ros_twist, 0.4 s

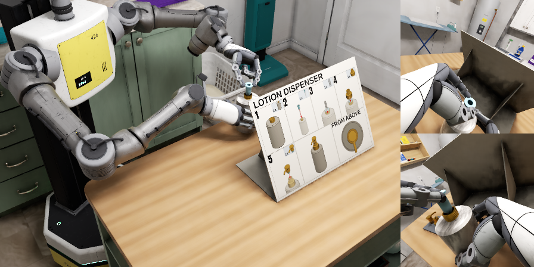R 651 178 70, 14 84 -53, 99 -16 0, 69, tips 12 9 134, 25 94 136, 6 95 136, -11 91 132. L 649 187 177, 48 -65 -59, -79 -61 4, 10, tips 16 -32 134, 17 -69 135, 7 -48 68, -11 -47 60. Base. Camera 1150 -859 906, -43 65 -63, 84 54 -2

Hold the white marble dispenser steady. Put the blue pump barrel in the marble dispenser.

right_twist: {linear: {x: 0.000, y: 0.000, z: 0.000}, angular: {x: 0.00, y: 0.00, z: 0.00}}
right_gripper: {position: 0.055}
right_thumb: {thumb_x: 0.000, thumb_y: 0.003, thumb_z: 0.000}
right_index: {index_x: 0.000, index_y: -0.002, index_z: -0.002}
right_middle: {middle_x: 0.000, middle_y: 0.000, middle_z: 0.000}
right_ring: {ring_x: 0.000, ring_y: 0.000, ring_z: 0.000}
left_twist: {linear: {x: 0.001, y: -0.001, z: -0.042}, angular: {x: 0.01, y: 0.01, z: 0.00}}
left_gripper: {position: 0.000}
left_thumb: {thumb_x: 0.000, thumb_y: 0.000, thumb_z: 0.000}
left_index: {index_x: 0.000, index_y: 0.000, index_z: 0.000}
left_middle: {middle_x: 0.000, middle_y: 0.000, middle_z: 0.000}
left_ring: {ring_x: 0.000, ring_y: 0.000, ring_z: 0.000}
cmd_vel: {linear: {x: 0.000, y: 0.000}, angular: {z: 0.000}}
